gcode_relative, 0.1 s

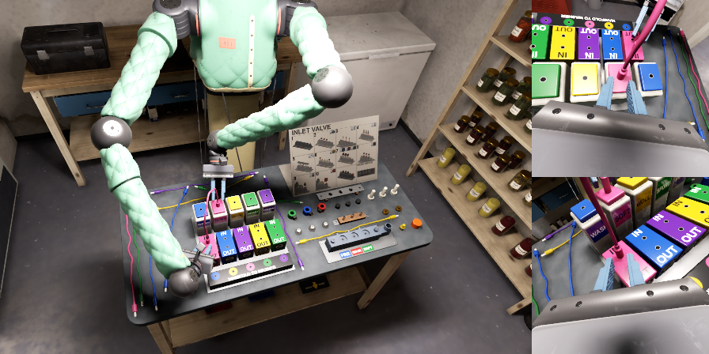R 799 -167 93, -82 29 -50, 34 94 -1, 23. L 623 -112 146, 75 -6 -66, -8 -100 1, 23. Base. Camera 1426 -118 1210, -64 14 -76, 13 99 8

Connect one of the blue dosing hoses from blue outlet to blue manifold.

T1 G91 G1 X9.7 Y-10.9 Z3.5 A-0.8 B-2.8 C1.2 S23.4
T2 G91 G1 X-7.2 Y-9.6 Z0.5 A0.0 B3.0 C0.6 S23.4
M100 (base) 0.4 -0.1 0.0
